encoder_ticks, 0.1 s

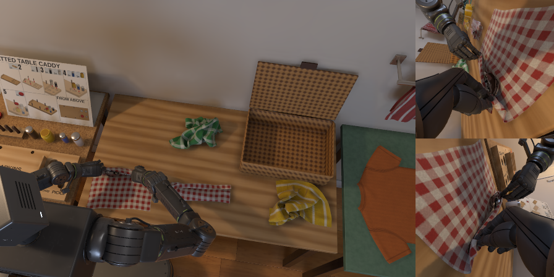R joints 16 37 -57 94 49 -29 -63, 430 -87 26, 50 0 -87, -2 100 -1, 0, tips 11 38 105, 19 42 105, 4 44 107, -10 38 102, -23 40 92. L joints 11 39 -53 99 40 -25 -50, 422 99 37, 50 0 -87, -12 99 -7, 0, tips 11 -36 104, 18 -43 106, 4 -44 107, -11 -39 103, -23 -40 92. Torso joints 854. Base. Camera -51 -435 1420, 45 6 -89, 15 -99 1
2235,2472,1395,3122,2603,1718,1334,0,11,38,105,19,42,105,4,44,107,-10,38,102,-23,40,92,2168,2497,1446,3176,2502,1759,1481,0,11,-36,104,18,-43,106,4,-44,107,-11,-39,103,-23,-40,92,854,0,0,2048

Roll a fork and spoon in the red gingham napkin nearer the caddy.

2231,2472,1393,3120,2601,1723,1333,0,17,70,88,15,23,96,4,32,100,-10,39,102,-23,40,92,2162,2498,1446,3176,2498,1763,1481,0,17,-66,88,16,-24,97,4,-32,100,-11,-39,102,-23,-40,92,854,0,0,2048
